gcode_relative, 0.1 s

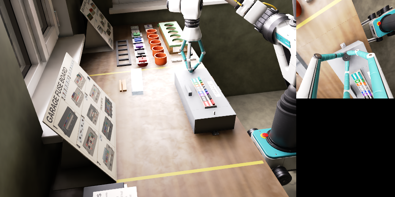R 535 -53 82, -1 0 -100, -54 84 1, 18, tips 0 -13 197, 15 3 198, -12 13 198. Base. Camera 818 1018 666, -6 -83 -56, -99 11 -6

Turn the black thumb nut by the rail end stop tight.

G91 G1 X0.0 Y0.0 Z0.0 A0.0 B0.0 C0.0 S69.2
M100 (index) -0.8 1.3 0.0
M100 (middle) -0.3 -1.3 -1.1
